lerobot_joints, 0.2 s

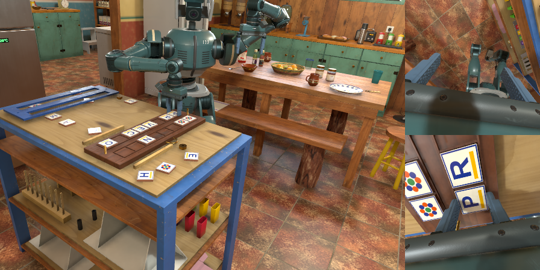R joints 84 37 -82 98 -94 94 -74, 473 -145 51, 0 1 -100, -71 -71 -1, 49. L joints 153 49 -119 107 -47 100 -128, 349 228 310, 0 0 -100, 0 -100 0, 110. Torso joints 337. Base. Camera 1742 -310 557, -88 21 -43, 20 98 7
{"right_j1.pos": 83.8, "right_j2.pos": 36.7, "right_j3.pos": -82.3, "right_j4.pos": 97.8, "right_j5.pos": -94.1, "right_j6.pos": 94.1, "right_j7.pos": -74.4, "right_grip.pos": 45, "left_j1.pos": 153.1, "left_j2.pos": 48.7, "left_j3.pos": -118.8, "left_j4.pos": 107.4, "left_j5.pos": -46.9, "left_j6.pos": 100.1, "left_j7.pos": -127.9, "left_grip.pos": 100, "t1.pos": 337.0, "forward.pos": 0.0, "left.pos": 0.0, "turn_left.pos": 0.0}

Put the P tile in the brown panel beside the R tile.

{"right_j1.pos": 83.7, "right_j2.pos": 36.7, "right_j3.pos": -82.3, "right_j4.pos": 97.8, "right_j5.pos": -94.2, "right_j6.pos": 94.0, "right_j7.pos": -74.4, "right_grip.pos": 55, "left_j1.pos": 153.1, "left_j2.pos": 48.7, "left_j3.pos": -118.8, "left_j4.pos": 107.4, "left_j5.pos": -46.9, "left_j6.pos": 100.1, "left_j7.pos": -127.9, "left_grip.pos": 100, "t1.pos": 336.9, "forward.pos": 0.2, "left.pos": 0.1, "turn_left.pos": 0.0}
